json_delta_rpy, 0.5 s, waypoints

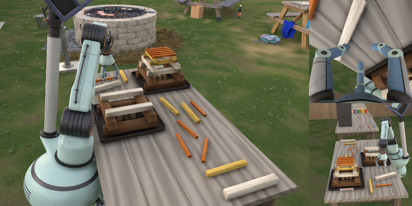R 317 445 105, 0 -1 -100, 2 -100 1, 59, tips 0 -38 146, 33 18 147, -33 18 147. Base. Camera -246 -858 763, 49 70 -52, 82 -57 2

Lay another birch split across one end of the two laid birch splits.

{"arm": {"position": {"x": -11.5, "y": 44.0, "z": -32.4}, "rotation": {"roll": 0.5, "pitch": 0.1, "yaw": 0.2}, "thumb": {"thumb_x": 0.0, "thumb_y": -0.1, "thumb_z": 0.0}, "index": {"index_x": 0.6, "index_y": 0.3, "index_z": 0.1}, "middle": {"middle_x": -1.1, "middle_y": 0.3, "middle_z": 0.1}}, "base": {"forward": -0.5, "left": -0.3, "turn_left": 0.0}}
